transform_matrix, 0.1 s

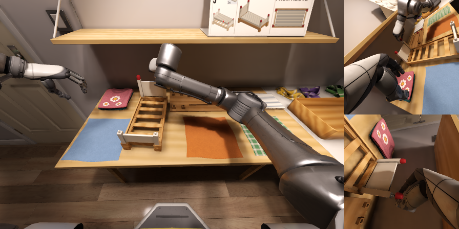R 732 52 984, 67 -31 -67, 44 90 2, 8, tips 16 33 134, 17 65 135, 7 49 68, -11 46 60. L 545 416 992, 22 -5 -97, -60 78 -18, 49, tips 13 -18 134, 25 -84 135, 6 -83 135, -11 -84 131. Base. Head 0 45. Camera 136 3 1276, 70 0 -71, 0 -100 0
right matrix: -0.595 0.437 0.675 0.732 0.305 0.899 -0.313 0.052 -0.743 0.019 -0.669 0.984; gripper: 0.008; thumb: 0.016 0.033 0.134; index: 0.017 0.065 0.135; middle: 0.007 0.049 0.068; ring: -0.011 0.046 0.060
left matrix: -0.773 -0.595 0.218 0.545 -0.619 0.784 -0.054 0.416 -0.138 -0.177 -0.975 0.992; gripper: 0.049; thumb: 0.013 -0.018 0.134; index: 0.025 -0.084 0.135; middle: 0.006 -0.083 0.135; ring: -0.011 -0.084 0.131
base: 0.000 0.000 0.000
head: 0.001 0.786

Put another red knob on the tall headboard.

right matrix: -0.595 0.436 0.675 0.732 0.305 0.900 -0.313 0.053 -0.743 0.019 -0.669 0.982; gripper: 0.000; thumb: 0.017 0.044 0.131; index: 0.019 0.054 0.132
left thumb: 0.014 -0.019 0.134; index: 0.025 -0.083 0.135
